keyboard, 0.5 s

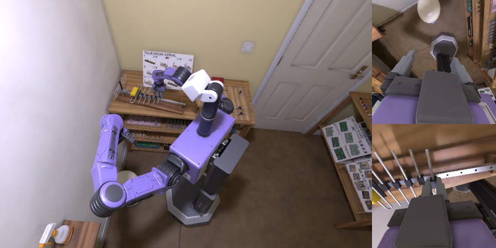R -140 1125 1011, 0 100 0, 98 0 -22, 15. L -285 911 460, 0 100 0, 60 0 80, 94. Base. Camera 1233, 5 83 55, 100 -6 0

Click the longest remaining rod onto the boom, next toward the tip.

R> f12 w1 x15
